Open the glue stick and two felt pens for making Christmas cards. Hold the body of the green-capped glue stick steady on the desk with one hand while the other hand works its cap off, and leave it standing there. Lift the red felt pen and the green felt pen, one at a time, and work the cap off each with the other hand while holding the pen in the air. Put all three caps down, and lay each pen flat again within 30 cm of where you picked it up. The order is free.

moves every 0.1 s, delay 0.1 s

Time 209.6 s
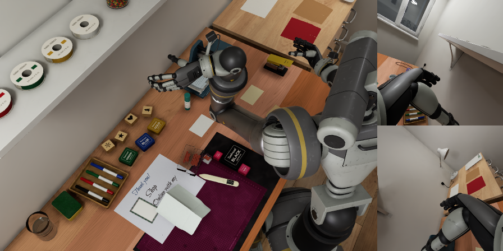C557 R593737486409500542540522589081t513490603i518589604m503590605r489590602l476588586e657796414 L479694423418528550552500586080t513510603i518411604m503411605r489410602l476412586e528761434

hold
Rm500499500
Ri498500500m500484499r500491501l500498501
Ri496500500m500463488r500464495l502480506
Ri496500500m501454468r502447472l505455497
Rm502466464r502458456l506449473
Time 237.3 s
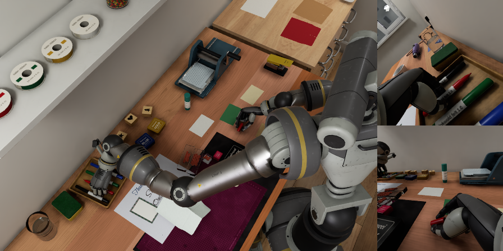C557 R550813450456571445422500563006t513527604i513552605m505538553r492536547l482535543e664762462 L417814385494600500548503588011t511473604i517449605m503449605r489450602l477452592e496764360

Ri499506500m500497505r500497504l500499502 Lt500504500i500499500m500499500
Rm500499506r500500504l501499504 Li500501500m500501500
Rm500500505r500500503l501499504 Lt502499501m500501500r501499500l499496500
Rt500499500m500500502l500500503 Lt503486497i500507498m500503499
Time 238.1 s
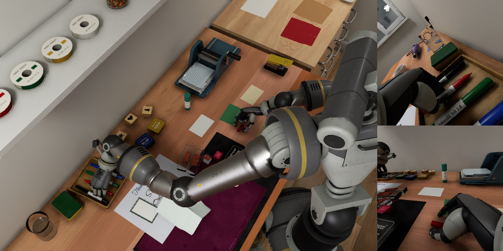C557 R550813450456571445422500563015t513520604i512560605m505535561r492534554l482533549e664762462 L417814385494600500548503588010t513471603i518448605m503448604r490447602l476445592e496764360

Rm500501501 Lt500506502
Rr500499501 Li500501500
R500496500 L501496501t500505501
R499490500 L501487501
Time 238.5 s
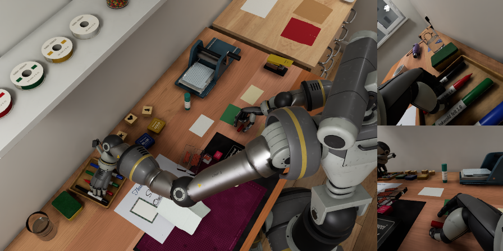C557 R550813450456571445422500563016t513519604i512560605m505536562r492534555l482533550e664762462 L417814385493600500548503588014t513474605i518446606m503447605r490446602l476445592e496764359

R499483500 L504480503502499503500t500501500
R500478499 L509479506505498508500t500498499
R500479500 L514482509507498511500t500497499
R500483500 L515485510508498511500
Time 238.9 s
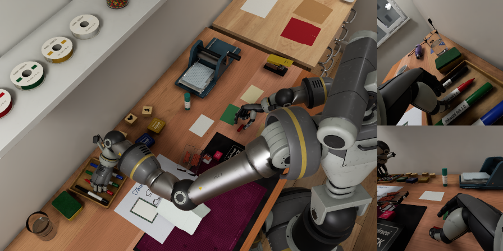C557 R550805450456571445422500563016t513519604i512560605m505536562r492533555l482533550e665760463 L419806387486599505546502589016t513476605i518447605m503447605r490446602l476445592e499766354

R500488500 L513490509507498510500
L510493506505498508500
L506496504503499505500
hold
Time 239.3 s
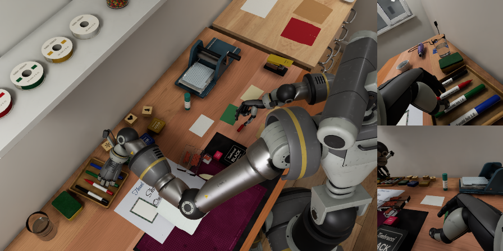C557 R550801450456571445422500563016t513519604i512560605m505536562r492533555l482533550e666758464 L424801391473595513544500590015t513475604i518447605m503447605r490446602l476445592e503770351

hold
L499501500499500499500
L497503501497500496500
L495508502495500492500
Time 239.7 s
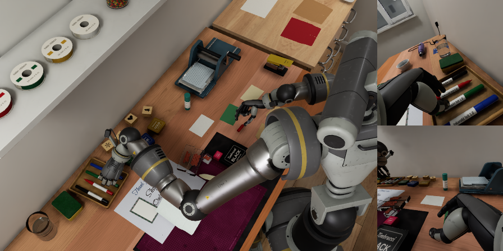C557 R550801450456571445422500563016t513519604i512560605m505536562r492533555l482533550e666758464 L424801391472595513544500590015t513475604i518447605m503447605r490446602l476445592e503770351

L492513503493500489500
L492516503492500487500
L493518503493500489500
L495521502495501492500
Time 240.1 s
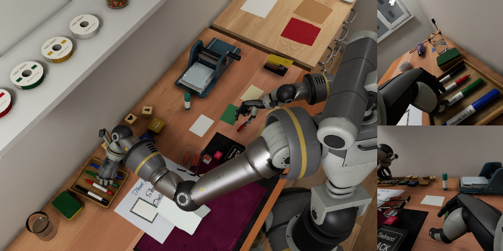C557 R550801450456571445422500563016t513519604i512560605m505536562r492533555l482533550e666758464 L421807392489599503544503590015t513475604i518447605m503447605r490446602l476445592e497766361

L498518500
L499512500500500499500
L500506500
hold
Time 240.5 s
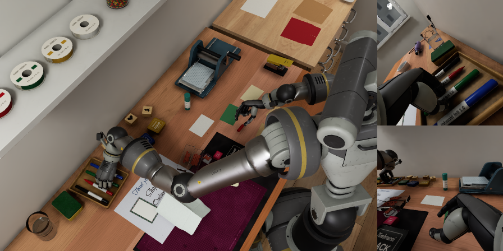C557 R550801450456571445422500563016t513519604i512560605m505536562r492533555l482533550e666758464 L421814392494600500545503589015t512475604i518447605m503447605r490446602l476445592e496766364

hold
hold
hold
hold
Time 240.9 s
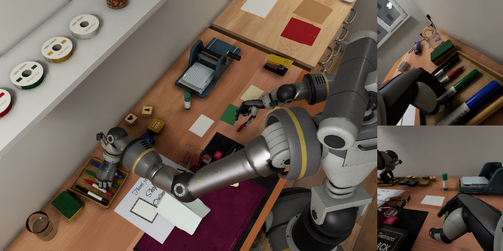C557 R550801450456571445422500563016t513519604i512560605m505536562r492533555l482533550e666758464 L421814392494600500545503589014t512474604i518447605m503447605r490446602l476445592e496766364

hold
Lt500500501
L500502500t500499501i500503500m500503500r500503500l500503500
L500503500t500496500i500505500m500505500r500506500l500506500
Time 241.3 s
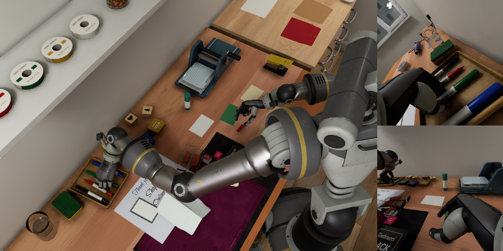C557 R550801450456571445422500563016t513519604i512560605m505536562r492533555l482533550e666758464 L421814392494600500545503589014t512474605i518447605m503447605r490447602l476445592e496766364

L500504500t500494500i500506500m500505500r500506500
Lt501495500i500506500m500505500r500506500l501506500
L501505499t501496499i499503499m500501499r500502499l500506500
R499500500 Lt502482493i499509496m500504498r500504498l500504500
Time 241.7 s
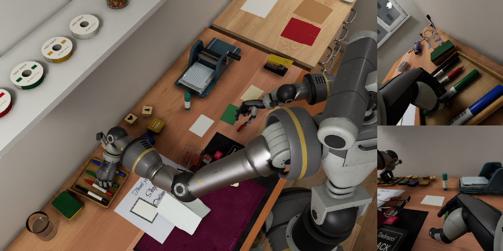C557 R550801450456571445422500563016t513519604i512560605m505536562r492533555l482533550e666758464 L420813392494600500545502589009t512473606i518451606m503451606r489452603l477452592e496766364

Lt504469485i499515493m501507496r501505498
Lt505463479i499519490m501509495
Lt505465480i498520490r501505498
Lt504465481i498521490m500510496l500501500
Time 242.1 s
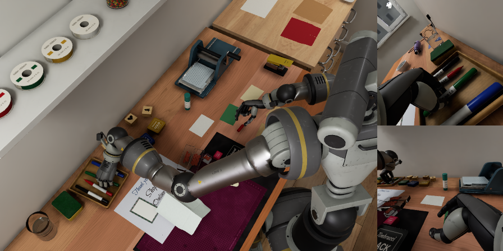C557 R550801450456571445422500563016t513519604i512560605m505536562r492533555l482533550e666759464 L421814392494600500545502589006t513471604i518451606m504452605r490453603l477456592e497766364

Lt504466481
R498499500 L501501499t505461475i499526487m500512494r501506497
R496497500 L502492499501500502500t506458471i500528485m501513493e499497491
R493495500500499501500 L503482499503500505500i499528484
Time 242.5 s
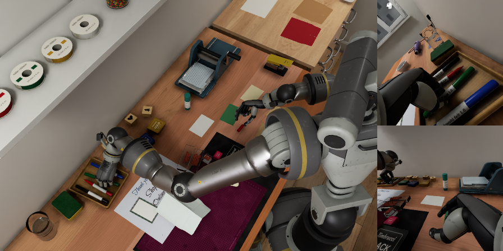C557 R550801450456571445422500563016t513519604i512560605m505536562r492533555l482533550e665758464 L421814392494600500545503589005t514470604i517451606m503452605r490454602l477456592e497766362

R491493499 L506476497506500509500i498529483
R488492498501498501500 L510478497508502513500r500504498
R486490499501498501500 L516481500509506513500
R485489499500498501500 L520483503509510512500
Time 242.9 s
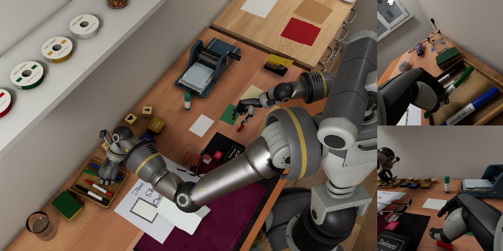C557 R545798449456571444421499561016t513519604i512560605m505536562r492533555l482533550e660757465 L424804392479597510547501588005t515470604i518451606m506452605r490454602l477457592e502768351

R484488499500498501500 L524487507508514509500
R482488498500498502500e483491505 L526491510506516506500
R482488498500498502500 L526494513505518505500
R483488498500498501500 L526495513504518505500e518502476
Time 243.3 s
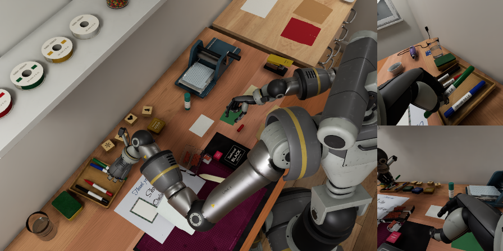C557 R539793449456570443419497559016t513519604i512560605m505536562r492533555l482533550e655754467 L432799395471593524562499579005t515470604i518451606m506452605r490454601l477457592e509772342

R483487499501498501500 L526495513504518505500e517500477
R483487499501498501500 L525496513504518504500e517500479
R482487499500498501500 L525496513505518504500t503459472m498514493e518500480
R482487498500498502500 L525495513505518504500e517498480
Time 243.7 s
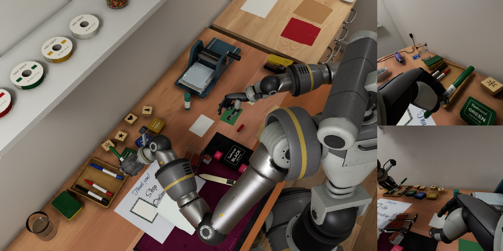C557 R532788448457569442417496556016t513519604i512560605m505536562r492533555l482533550e648750468 L443797401473589537580500559005t515470604i518451606m506452605r490454601l477457592e517772332

R483487498500498502500 L526495512505518505500e517497481
R483488499501497501500 L526495513504518505500m504511494e516496481
R482488499501497501500 L525496513504518504500e514494481
R482487498500498502500 L525495513505519504500e512492483
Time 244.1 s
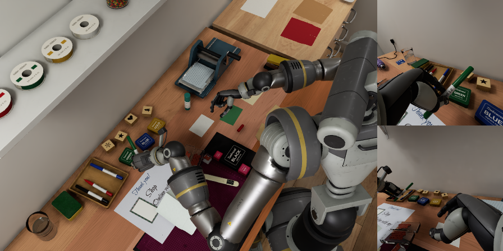C557 R523782447458569441415493552016t513519604i512560605m505536562r492533555l482533550e638744469 L456794408479583551594503533005t514470604i518451606m502453605r489454601l477457592e525770322

R483487498500498502500 L525495513505518505500t503459472m501513493r501504499e512492483
R483487499500498501500 L525495514505518505500
R482488499500498501500 L525495513504518504500
R482488498500498501500 L525495512504518504500
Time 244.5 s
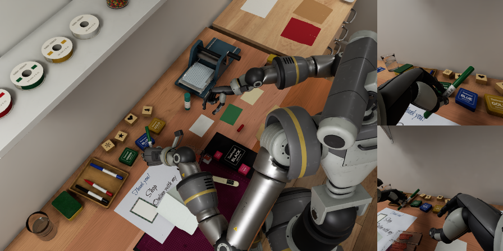C557 R516776446459568439414492550016t513519604i512560605m505536562r492533555l482533550e631742468 L467792414489578561599509507005t514470604i518451606m500453605r490454602l477457592e529767316

R483487499501498501500 L525495513505518505500
R484488499501498501500 L525496513505518505500
R485490498500498501500 L525495514504519504500t502459472m504513493
R487491498500498501500 L524495514504518504500
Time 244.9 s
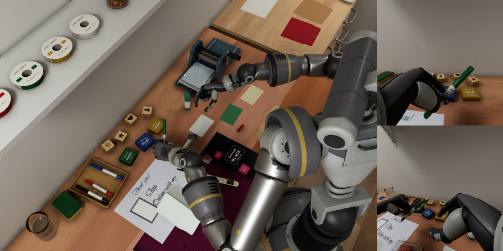C557 R509771446460568438412490547016t513519604i512560605m505536562r492533555l482533550e625740465 L479789419501574567597516481005t514470604i518451606m501453605r490454602l477457592e530761311

R489492499500499501500 L524495513504517504500
R492494500500499501500 L523495512504516504500
R493495500 L518496510504513503500
R495496500 L511498507503509502500
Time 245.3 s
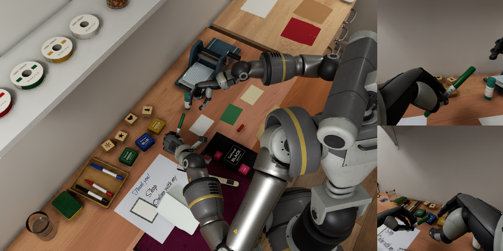C557 R504768445460567438411489545016t513519604i512560605m505536562r492533555l482533550e621740463 L489787425513570570588524459005t513470604i518451606m504452605r490453602l477457592e526756309

R497498500 L505499503501505501500
L502500500
hold
hold
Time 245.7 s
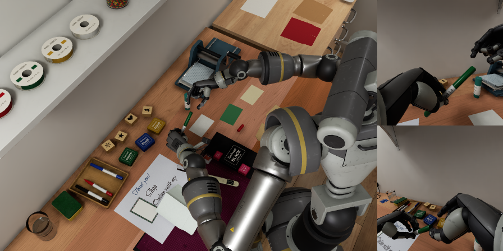C557 R503767445460567438411489545016t513519604i512560605m505536562r492533555l482533550e620740463 L491786426516569570585526454005t513470604i518451606m504452605r490453602l477457592e525754309

R497505494 L499499500499498499500e498499501
R493511489e493502495 L499498499498496498500
R491515486e490504493
R491514488e491505492 L500499500
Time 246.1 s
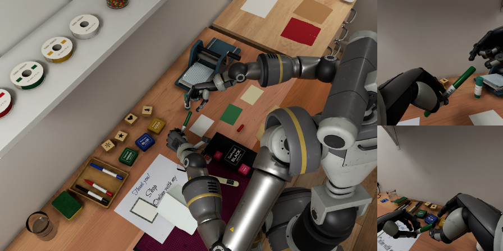C557 R501770442460567438411489545016t513519604i512560605m505536562r492533555l482533550e617741461 L491786426515570569587524457005t513470604i518451606m504452605r490453602l477457592e525754309

R493513489e492506493
R495510492e495504495 L500500500500500499500
R497505495
hold
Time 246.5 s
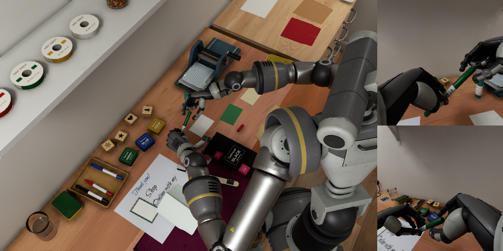C557 R498775438460567438411489545016t513519604i512560605m505536562r492533555l482533550e615743459 L491786426516570569587523457005t513470604i518451606m504452605r490453602l477457592e524754309

Lt502459473m500514492r500506497
hold
hold
Lm504514492r501505498
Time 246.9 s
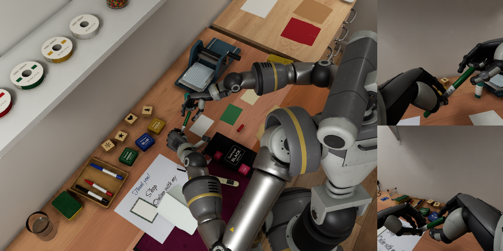C557 R498775438460567438411489545016t513519604i512560605m505536562r492533555l482533550e615743459 L491786426516570569587523457005t512470604i518451606m500453605r489454602l477457592e524754309

Rt499503500i500496500
R500501501t499504500i500494500
Rt500504500
Rt500504500i500494500 Li497527484m497513492
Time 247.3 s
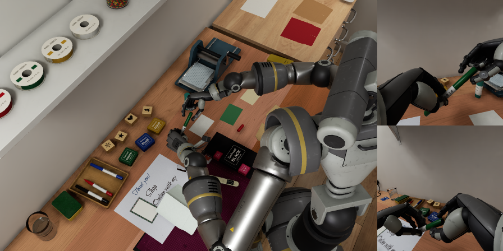C557 R498775438460567438411489545011t512522604i512555606m505536562r492533555l482533550e615743459 L491786426516570569587523457005t512471604i518452605m507452605r489452602l477457592e524754309

Ri500494500
Rt500498500i501494500
Ri501494500
Ri501494500
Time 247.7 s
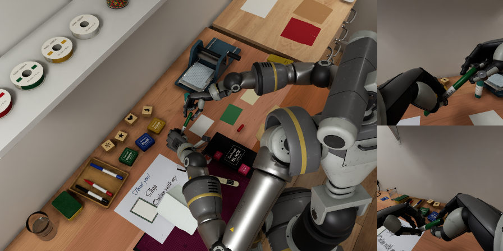C557 R498775438460567438411489545007t512524604i513549606m505536562r492533555l482533550e615743459 L491786426516570569587523457006t511470604i518452605m506452605r489452602l477457592e524754309

Ri501494499
Rt501512497i502489495r500500499
Rt503529490i505476486m500500498r500500498l501500498
Rt506541479i508466475m500500497r500500497
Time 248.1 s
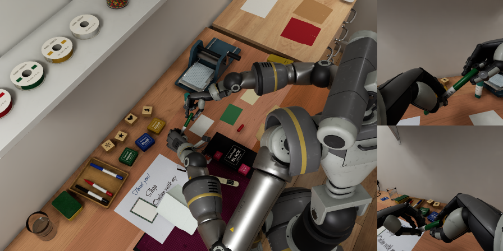C557 R498775438460567438411489545004t512523604i514543605m505536562r492533555l482533550e615743459 L491786426516570569587523457005t511470604i518452605m506452605r489451603l477457592e524754309

Rt506541477i508465472 Lt505459473m498515492r501508497
Rm500500497r500500498l500500498
Ri509464472r500500498
Rt506539478m500500497r500500498l500500498
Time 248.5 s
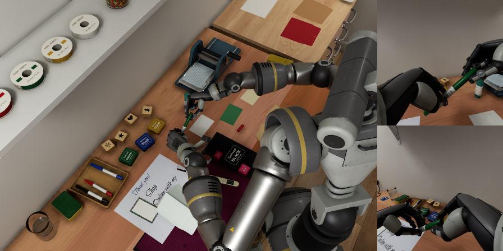C557 R498775438460567438411489545002t512526604i514544605m505537558r492533552l482533547e615743459 L491786426516570569587523457005t511470604i518452605m503452605r489452602l477457592e524754309

Ri509463471r500500498
Rt503521492i504478489m500500499r500500499
Rt501500500i500499500m500500502r500500501l500500501
Rt501499500i500501500m500500502
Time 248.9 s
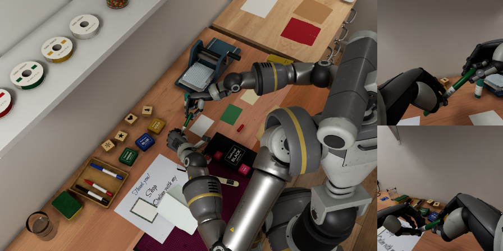C557 R498775438460567438411489545002t511526604i514545605m505537556r492533550l482533545e615743459 L491786426516570569587523457005t511470604i518452605m502452605r489452602l477457592e524754309

hold
Rt500500499i500500499
Ri500500499
Rt500496499i499504499
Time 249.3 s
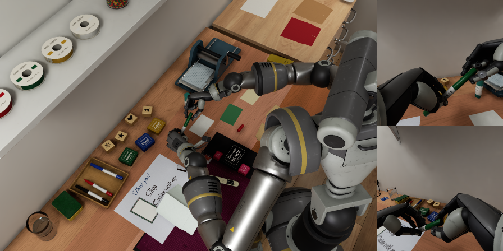C557 R498775438460567438411489545006t512523604i514547605m505537558r492533551l482533546e615743459 L491786426516570569587523457005t511470604i518452605m502452605r489452602l477457592e524754309

Rt501494500i499510499m500500502r500500502l500500501
Rt501496501i499510500m500499503r500501503
Rt501500501i500506501l500500501
Rt501503501m500500502r500500502l500500501
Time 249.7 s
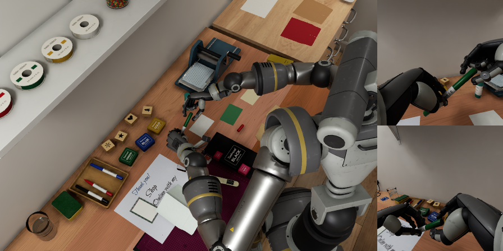C557 R498775438460567438411489545014t512519604i513555604m505536560r492533553l482533547e615743459 L491786426516570569587523457005t511470604i518452605m502452605r489452602l477457592e524754309

Rt500504500l500500501
Rl501499502
R501499499i499499500
R501499498l500500501
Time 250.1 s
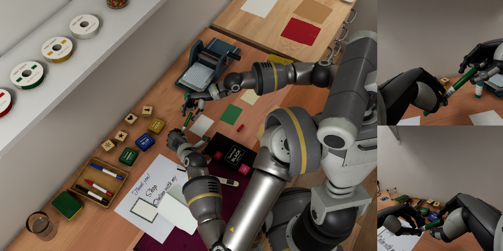C557 R498775438460567438411489545012t513522604i513557605m506536562r492533555l482533549e615743459 L491786426516570569587523457005t511470604i518452605m502452605r489452602l477457592e524754309

Rm500500501
hold
hold
R501500499t500502501i500496500
R502500499t500504500i501494500
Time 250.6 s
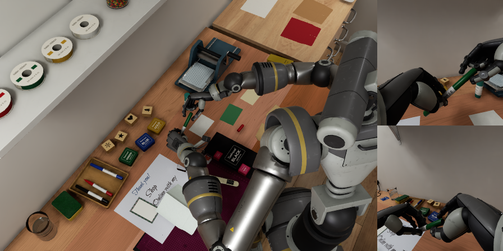C557 R499775437460567438411489545011t512523604i512556605m506536562r492533555l482533550e615743459 L491786426516570569587523457005t511470604i518452605m502452605r489452602l477457592e524754309

Rt500504500i501494500 Lt506459473m502514493r502508497
Rt500505500i501494500
Rt500504500i500494500
Rt500501500i500497500
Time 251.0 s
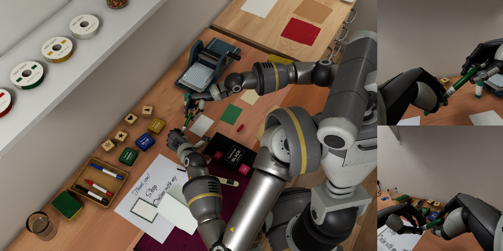C557 R499775437460567438411489545004t513526605i513549606m506536562r492533555l482533550e616743460 L491786426516570569587523457006t511470604i518452605m506452605r490452603l477457592e524754309

Rt502516494i503484493m500500499r500501499
Rt504531485i506471482m500500497r500500498l501500498
Rt506540475i509464472r500500497
Ri508465473m500500497
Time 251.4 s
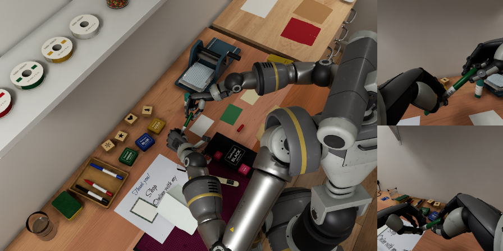C557 R499775437460567438411489545001t512528604i514546605m506536560r492534553l482533548e616743460 L491786426516570569587523457006t512470604i518452605m506452605r490452603l477457592e524754309

Ri508464473m500500497r500500498l500500498 Lt506459473m498515492
Rr500500498
Rt507537477m500500497r500500498l500500498
hold
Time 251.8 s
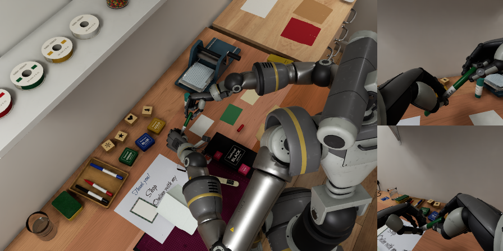C557 R499775437460567438411489545000t512530603i514548605m506536556r492533550l482533546e616743460 L491786426516570569587523457006t513471604i518452605m508452605r490453602l477457592e524754309

Ri509461472m500500497r500500498l500501498
R501498501 Lm497515491
R503496503
R504494505m500501499r499501499l500501499
R504493506 Lt506458473m502512494
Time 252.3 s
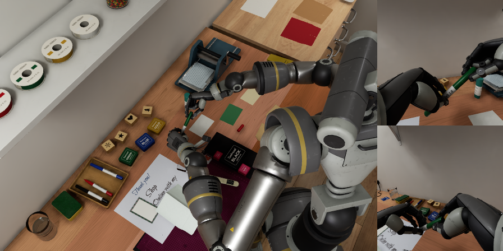C557 R500774438460567438411489545000t512531603i513549605m506537554r492534549l482534544e616742460 L491785426516570570587523457005t513471604i518452605m501453605r490453602l477457592e524754309

R503494506
R502496505500500501500
Rt507535478i510460471m500501499r500501499l500500499
hold
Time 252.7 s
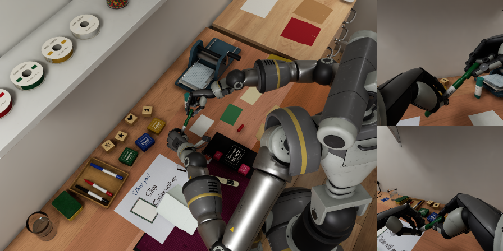C557 R500773439460567438411488545000t512531603i513549605m506537553r491534548l482535544e617742461 L491786426516570569587523457005t514471604i518452605m502453605r490454602l477457592e524754309

R501499500t506533481i508463475r500501499
R503496503t505526487i507469482r500501499
R506491507t504520492i505475488 Lt504458473m502512493r500506497
R508488510t504516494i504479491
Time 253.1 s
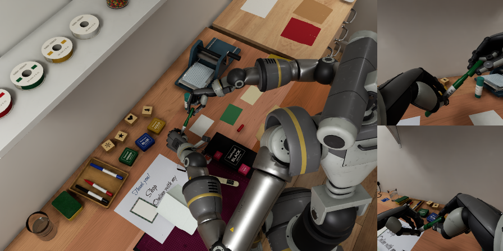C557 R502771441460567438411488545001t512530604i513548605m506538553r492536547l482535543e619741462 L491786426516570569587523457005t513471604i518452605m502452605r490454602l477457592e524754309

R508488510t503514495i503482493
R505493506t502513495i503484494
Rt502512496i501486494
R500500501t503510497
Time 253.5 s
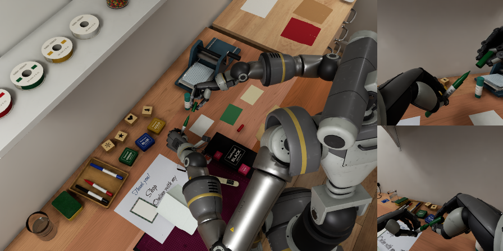C557 R504767443460567438411488545002t512529604i517548606m506538552r492536547l482535543e621740464 L491786426516570569587523457005t513471604i518452605m503453605r490455601l477457592e524754309

Ri500488495
R501501501500501500500t502510497i501490496 L499500500500499500500
R507505502500505499500 L493501497499495499500
R515509505500509499500i502490497 L487503493497491498500
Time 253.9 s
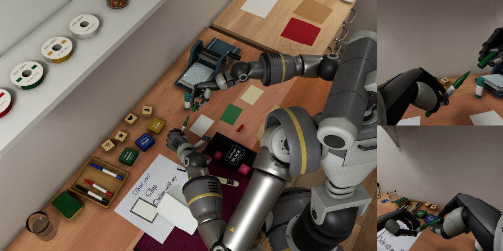C557 R505768444458567439413489547003t514527604i513548605m506538552r492536547l482535543e622739465 L490786425514570569589522459005t513471604i518452605m503453605r490455601l477457592e525755310

R523514507499514499500t501510497e526510508 L481504489496487497500
R528517508498517498500 L477505487496483496500
R529517509498519498500t500509497 L475505487496482496500t503458473i497528484m501513493r500504499
R529517510499519499500i501490496 L475505487496482496500
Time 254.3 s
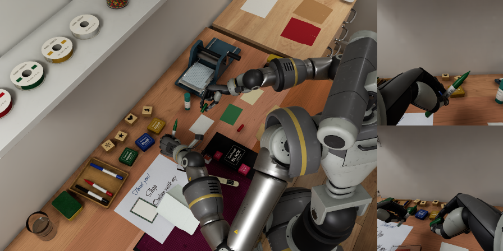C557 R516775448447567449426492566003t514528604i514548606m506538552r492536547l482535543e635749466 L480788420503574567597515479005t513471604i518452605m501453605r490455602l477457592e529761311

R529517510499519499500 L474505486495482496500e500512509
R529517510499520499500 L474506486495482495500i497528483r501505498e497511510
R529517510499520499500 L474506487495482495500e496512511
R529518509499519498500 L475505487496481496500e495512514
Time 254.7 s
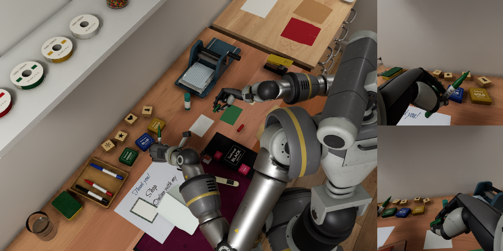C557 R528782452435567465448494585003t513527604i513547605m506538552r492536547l482535543e647765459 L469791414491579561600507505005t512471604i518452606m500453605r489455602l477457592e528766316

R529518509499519498500 L475505486496481496500
R528518509499519498500e519522482 L474505486495482496500
R528519509498519498500e517520483 L473506487495482496500
R528517509499519499500e516520481 L474506488495482496500
